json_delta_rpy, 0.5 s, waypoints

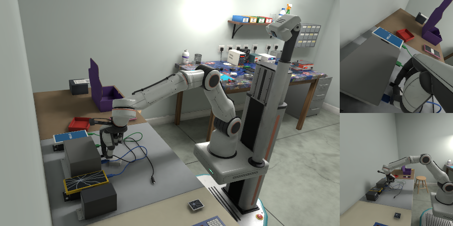R 720 53 40, 12 15 -98, 5 -99 -14, 0, tips 24 53 155, 26 77 156, 10 64 90, -14 61 80, -31 59 73. Base. Camera 868 1001 727, -38 -82 -44, -92 38 8

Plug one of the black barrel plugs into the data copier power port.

{"arm": {"position": {"x": 12.1, "y": 0.7, "z": -0.1}, "rotation": {"roll": 0.1, "pitch": -0.7, "yaw": 0.3}, "thumb": {"thumb_x": 3.3, "thumb_y": 17.4, "thumb_z": -9.9}, "index": {"index_x": 3.0, "index_y": -14.9, "index_z": -9.0}, "middle": {"middle_x": 0.0, "middle_y": 1.0, "middle_z": -1.0}, "ring": {"ring_x": -0.2, "ring_y": 0.3, "ring_z": -0.3}, "little": {"little_x": 0.0, "little_y": 1.0, "little_z": -1.0}}, "base": {"forward": 0.1, "left": 0.1, "turn_left": 0.0}}
